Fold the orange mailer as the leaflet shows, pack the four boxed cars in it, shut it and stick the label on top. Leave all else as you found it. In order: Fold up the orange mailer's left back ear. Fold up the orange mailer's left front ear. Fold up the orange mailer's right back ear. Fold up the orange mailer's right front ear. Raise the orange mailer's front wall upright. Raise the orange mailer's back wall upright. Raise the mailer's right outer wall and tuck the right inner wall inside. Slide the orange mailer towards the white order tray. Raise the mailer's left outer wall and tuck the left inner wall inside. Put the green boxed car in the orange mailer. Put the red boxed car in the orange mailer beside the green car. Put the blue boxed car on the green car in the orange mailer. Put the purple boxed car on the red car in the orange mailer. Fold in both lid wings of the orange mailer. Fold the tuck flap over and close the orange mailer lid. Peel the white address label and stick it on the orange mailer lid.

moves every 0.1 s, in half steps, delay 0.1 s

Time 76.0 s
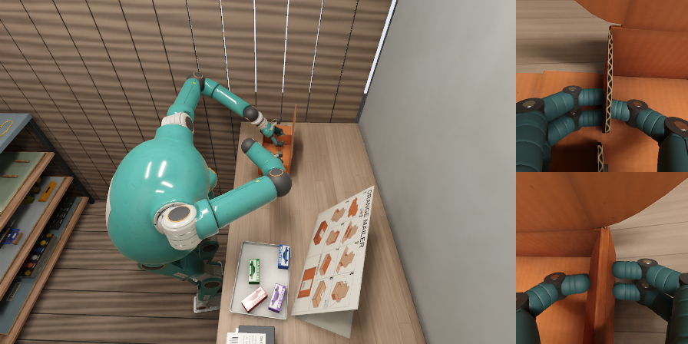C548 R531747468568573505496510401015t500482626i512514627m488514627e518679399 L535750523570571491486501401000t500510629i512496630m488495629e430681553

R501516493474522488500t500512496i500488496m500488497
R502522494479518487500i500489496
R503528497489510488500t500510498i500491497m500491498
R503528500494504495500t500507499i500494499m500493499
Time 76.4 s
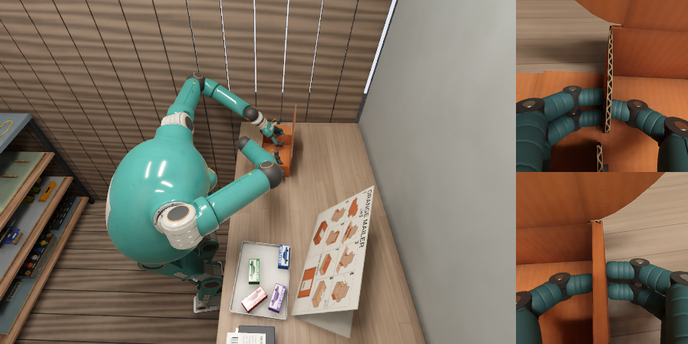C548 R531748467573567489486500401006t500486625i512509627m488510627e512681408 L535750523570571491486501401000t500510629i512495630m488495629e430681553

R502528501495502496500t500503500i500497500m500496500
Rt500500501i500499501m500499501
Rt500498501i500500501m500500501
Rt500497502i500501501m500501501
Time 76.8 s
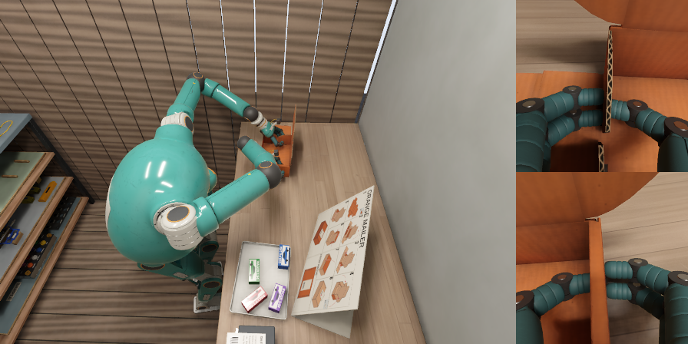C548 R531748467571569488485499401006t500486626i512509628m488510628e512681408 L535750523570571491486501401000t500510629i512495630m488495629e430681553

Rt500497502i500502501m500501501
R504522501i500502501m500502501
Rt500501501i500499501m500499501
Rt500501501
